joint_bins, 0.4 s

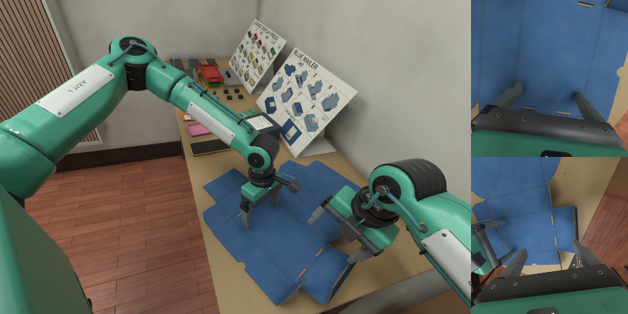R joints 96 40 -88 106 -80 86 -113, 555 -131 134, 1 16 -99, -1 -99 -16, 95. L joints 103 28 -115 103 103 -58 -23, 556 50 16, -1 -22 -98, -100 2 0, 109. Torso joints 531. Base. Camera 211 -136 573, 54 49 -68, 73 -68 8

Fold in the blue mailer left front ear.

122 89 110 112 110 130 149 208 128 128 128 128 128 128 128 255 128 128 128 128
